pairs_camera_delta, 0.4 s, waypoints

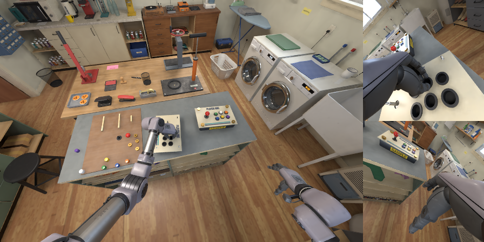R 459 290 600, 0 54 84, 20 -82 53, 96, tips 15 -12 123, 26 105 124, 5 106 125, -16 106 122, -40 102 103. L -73 113 853, 0 54 84, -98 19 -12, 13, tips 15 -32 124, 22 -60 126, 5 -61 125, -11 -40 66, -27 -37 59. Base. Head 11 57. Camera 855, 0 -54 -84

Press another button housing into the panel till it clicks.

R: position x=+0 y=+1 z=+0 | L: position x=-3 y=+18 z=+11 rotation rx=-0.1 ry=-0.1 rz=+0.1 thumb thumb_x=+0 thumb_y=+0 thumb_z=+0 index index_x=+0 index_y=+0 index_z=-1 middle middle_x=+0 middle_y=+0 middle_z=+0 ring ring_x=+0 ring_y=+0 ring_z=+0 little little_x=+0 little_y=+0 little_z=+0 | base forward=+0 left=+0 turn_left=+0.0 | head pan=-0.1 tilt=+0.0
